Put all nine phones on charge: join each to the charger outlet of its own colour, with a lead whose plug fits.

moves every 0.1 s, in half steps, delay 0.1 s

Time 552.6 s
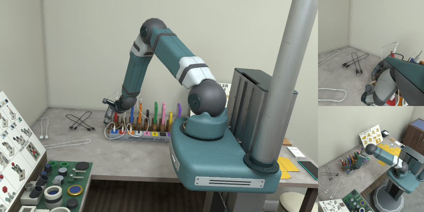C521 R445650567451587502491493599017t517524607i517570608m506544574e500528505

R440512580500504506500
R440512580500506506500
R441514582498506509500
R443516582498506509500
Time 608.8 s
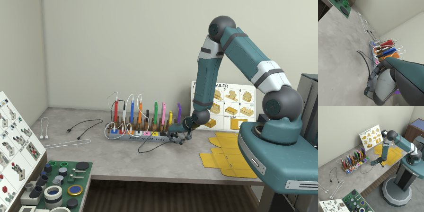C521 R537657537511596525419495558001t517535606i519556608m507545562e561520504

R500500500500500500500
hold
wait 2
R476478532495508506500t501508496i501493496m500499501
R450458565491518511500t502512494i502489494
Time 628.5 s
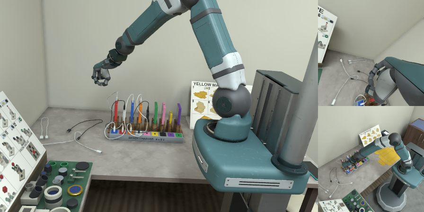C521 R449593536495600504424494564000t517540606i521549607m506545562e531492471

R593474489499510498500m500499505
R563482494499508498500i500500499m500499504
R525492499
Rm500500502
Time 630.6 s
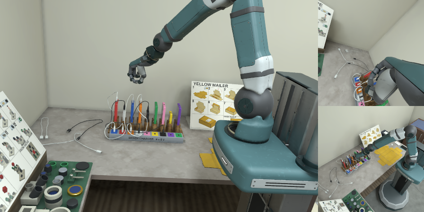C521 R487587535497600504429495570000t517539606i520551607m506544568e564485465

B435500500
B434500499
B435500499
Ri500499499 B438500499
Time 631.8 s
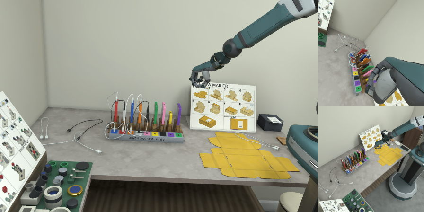C521 R554587539496600504429494570000t517540606i520551608m506544568e630485469

hold
hold
hold
hold
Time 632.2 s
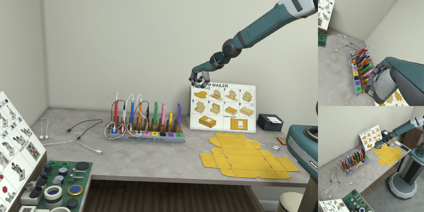C521 R553587539496600504429495570000t517540606i520551608m506544568e630485469

hold
R526518532502506499500t501501499i500499499m500500501
R552538564503512497500t500495501i499506500m500500502
R563546573505514496500t500488502i498515501
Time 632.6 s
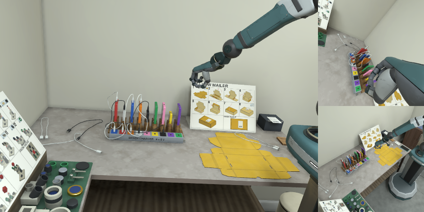C521 R556589541497600505430494571000t517539606i520551608m506544568e629486470

R565544573505512496500t500486501i498519500m500500502
R570542569505514496500t500488500i498514500m500500502
R576544567505514496500t500493499m500500505
R577544565505514494500t500497499
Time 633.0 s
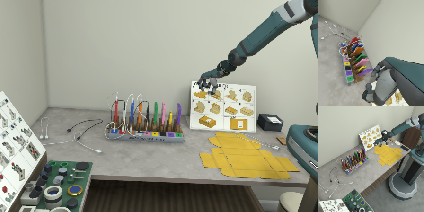C521 R569598557500600508438494578014t517527607i517569608m506544570e628489479

R579542562505512494500
R582542559505514494500m500500501
R585542556505514494500
R586542552505514494500
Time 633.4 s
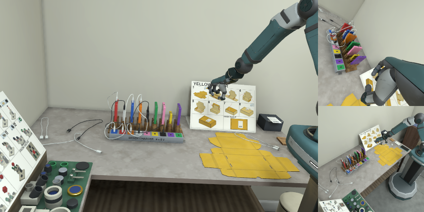C521 R586608570504599510446494584018t517524606i517570608m506544574e630493488

R587542549505514494500
R588542545505514494500
R592542542503512495500
R594542537503512495500
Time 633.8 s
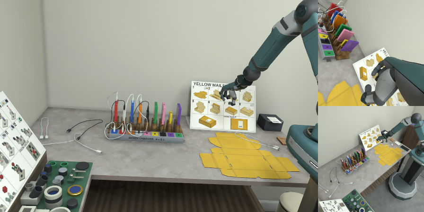C521 R605618581509599512454493589018t517524606i517570608m506544575e633498498

R596542534503512495500
R596542530503514495500
R596542528503512495500
R597540524502512493500
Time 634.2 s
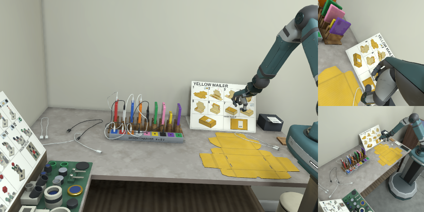C521 R625627588514598513463493593018t517524606i517570608m506544575e640504507

R598540521502512493500
R601540516503514495500
R601542512503514495500
R600542508502512493500
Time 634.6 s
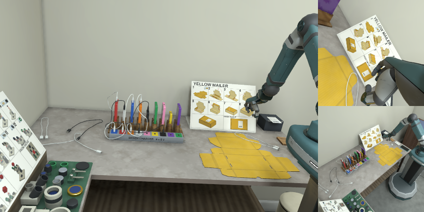C521 R646636593519597512472493596018t517524606i517570608m506544575e648511514

R599540504500512494500
R600540500500512494500
R599540498500512494500
R601540495500512494500
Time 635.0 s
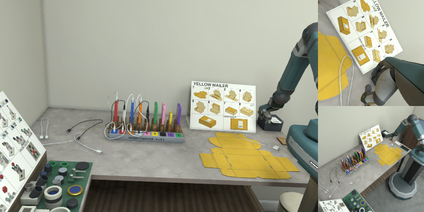C521 R668645593525596511481494598018t517524606i517570608m506544575e658518519

R598542492502512493500
R583556490500508494500
R564568490500504492500
R536566494500500494500
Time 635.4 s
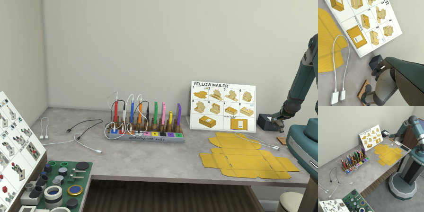C521 R688655592530595508489495599018t517524606i517570608m506544575e669527522

R512556497501498496500
R501532498501496496500
hold
R500500500500500500500
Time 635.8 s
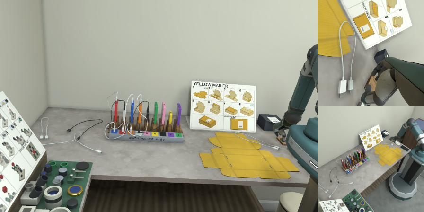C521 R692667591534594509488495599018t517524606i517570608m506544575e672537526

hold
R496502495
R480516475500498500500
R464530454501496502500
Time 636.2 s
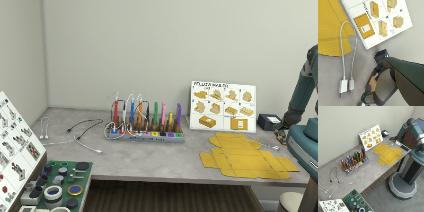C521 R691668590534594509488495599018t517524606i517570608m506544575e672537526

R461534453
R470530463499498502500
R483526478
R493524492
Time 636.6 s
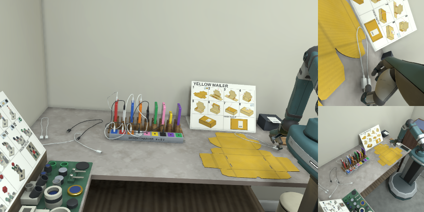C521 R684675581532594509486495599018t517524606i517570608m506544575e670539527

R498520499
R498514501
hold
hold
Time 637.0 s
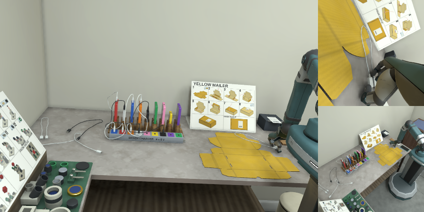C521 R684679581532594509486495599018t517524606i517570608m506544575e670543529

Rt501505500i501495500
hold
Rt500504500
Rt500502500i500495500
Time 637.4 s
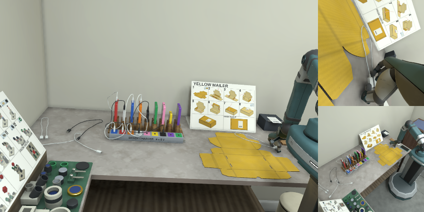C521 R684679581532594509486495599012t518527606i518566608m506544575e669543529

Ri500495500
Rt500501500i500495500
Rt500503500i501495500
Rt500504500i501495500
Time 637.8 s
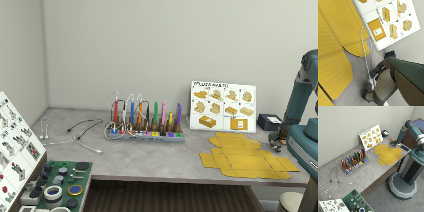C521 R684679581532594509486495599008t518529606i518562608m506544574e669543529

Rt500504500i500499500
Rt501504498i501496497m500500499
Rt501509495i502491494m500500497
Rt502513493i503486492
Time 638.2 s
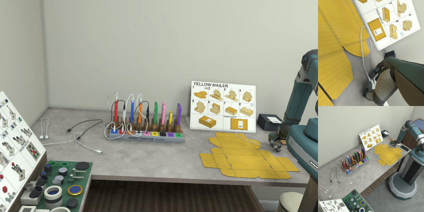C521 R684679581532594509486495599005t518532606i518560608m506544574e669543529

Rt501511495i502489494m500500497
Rt500508497i500491496m500500497
Rt500507497i498493497m500500497
Rm500500497
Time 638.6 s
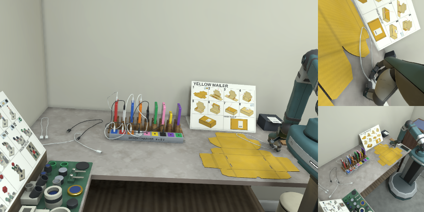C521 R684678581532594509486495599004t518532607i519559608m506544570e669543529

Rt501507496i501492496m500500497
hold
Rm500500497
hold
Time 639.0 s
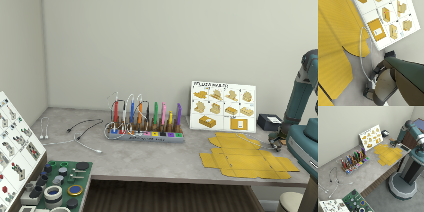C521 R684678581532594509486495599004t518533607i518559608m506544567e669543529

R500500500t501505497i501494496
Rt500502499i500498499m500500501
Rt500499500i500501500
Rt500496501i500503500
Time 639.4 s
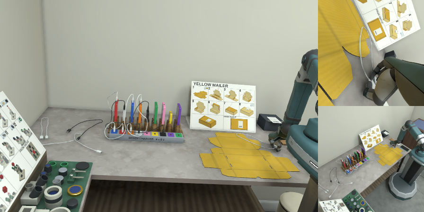C521 R684678581532594509486495599004t518533607i518559608m506544566e669543529

Rt500494501i500505500m500500501
Rt499496500i499506500m500500502
Rt500499499m500500504
Ri500501499m500500506
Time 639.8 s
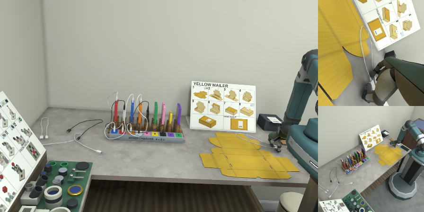C521 R684678581532594509486495599011t517528607i518565608m506544567e669543529

R502498499
R513498502500502500500m500500504
R524500503500504500500
R517502501
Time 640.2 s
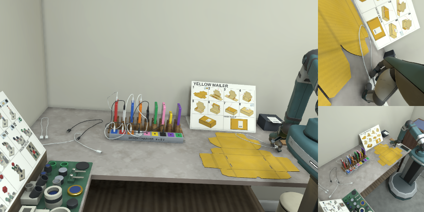C521 R686678581532594509487495599011t518528606i518565607m506544573e670543528

hold
hold
Rt500505500i500495500
hold
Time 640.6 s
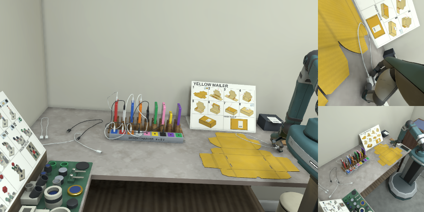C521 R687679581532594508488495599011t518528606i518565607m506544574e671543528

hold
Rt500498500i500500499
Rt500504497i501495497m500500499
Rt501511494i502489494m500500497
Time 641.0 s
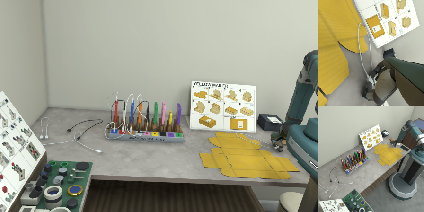C521 R687678581532594508488495599007t518531607i518562607m506544574e671543528

Rt502516492i503486492
Rm500500497
Rt502516492i503485493m500500497
Rm500500497
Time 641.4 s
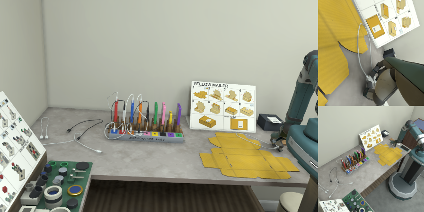C521 R687678581532594508488495599004t518533606i520560606m507544570e671543528

Rm500500497
Rt502516491i503485491m500500497
hold
Rm500500497
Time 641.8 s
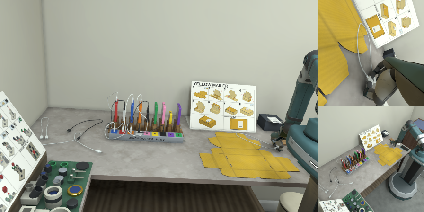C521 R687678581532594508488495599003t518533606i519560608m507544567e671543528

hold
hold
Ri501484490m500501498
hold
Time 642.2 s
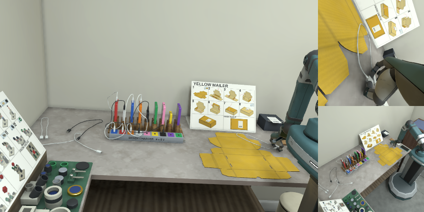C521 R687678581532594508488495599003t517534606i521560608m507544564e671543528

hold
hold
R493502498502490491500
R486502496503480482500
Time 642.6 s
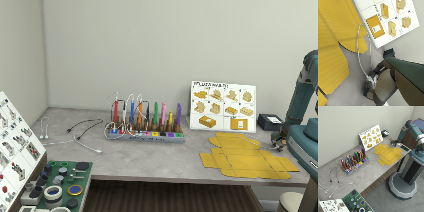C521 R687678581533594509487495599004t517533606i518560608m507545563e671543528

R482504495505476480500
R481504493506476477500
R483502492508476477500
R485504492508478477500
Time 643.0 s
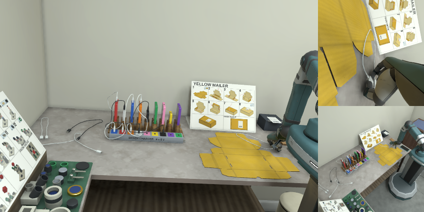C521 R684678580545587519469495595004t517533606i518560608m507545563e669545529

R488504493508478477500
R490502495509480474500
R495502497514482475500
R497504497514484475500
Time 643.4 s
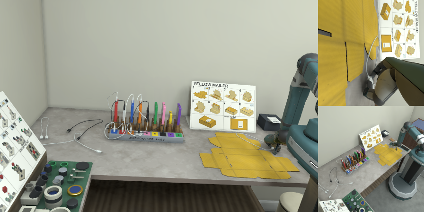C521 R682678580556576533454496588004t518533606i518560608m507545563e667548530

R499502496513484473500
R499504496514486475500
R499502498510492485500
hold
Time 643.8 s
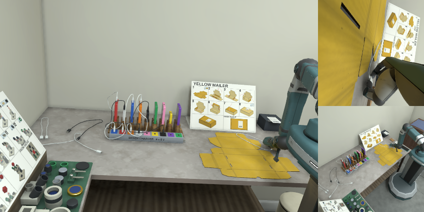C521 R682678580564562546444497583004t518533606i518560608m507545563e666554532

R500502500
hold
Rt502518489i504482488
Rt503524485i505477483
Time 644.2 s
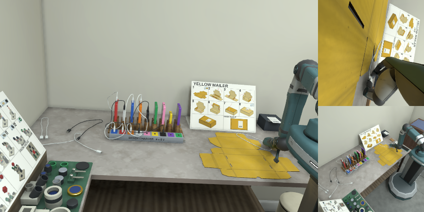C521 R682677580564561547443497582004t518533606i518560608m507545563e666555532

R500500500t504525484i506477482
R500494500t504526483i506475481
R500486500497502503500
R501464502493506511500
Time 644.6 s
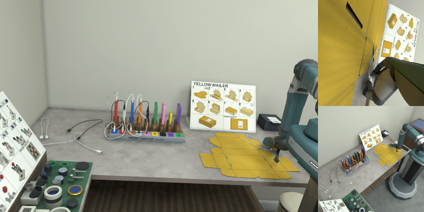C521 R682677580564561546444497582004t519533607i518559608m507545563e666554532

R501446502491510517500
R497444503490514524500
R491450505490516528500
R487454506490516528500
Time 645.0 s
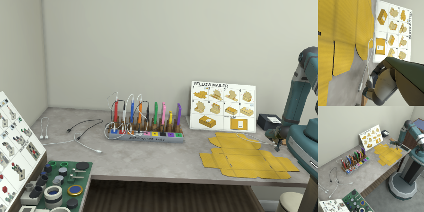C521 R681666580558573537451495587004t519533607i518559608m507545563e665541529

R487454506490518528500t502527481
R488454503488520529500
R488452503488520529500
R487450504489520526500
